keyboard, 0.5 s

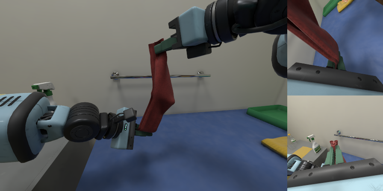R 46 -34 301, -61 21 77, 76 -12 64, 5. L 16 234 304, 76 48 43, -7 73 -69, 4. Base. Head -8 18. Camera 375, 0 31 95, 100 0 0

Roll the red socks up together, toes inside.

R> d11 f10 w6 k2 j2 x5 L> d2 r2 w2 i17 e7 j6 x4
